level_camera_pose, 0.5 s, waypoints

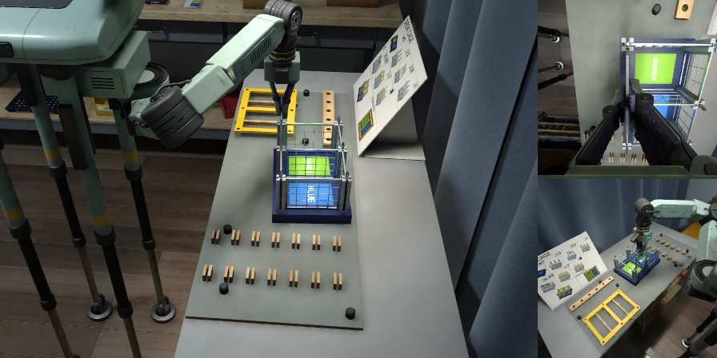R 32 725 1192, 1 100 4, 100 -1 -2, 3. Base. Camera 1767, 0 62 78, 100 0 0
R508681548501600504600499498003 B500500500

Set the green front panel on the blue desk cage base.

R508689549501600504600499498000
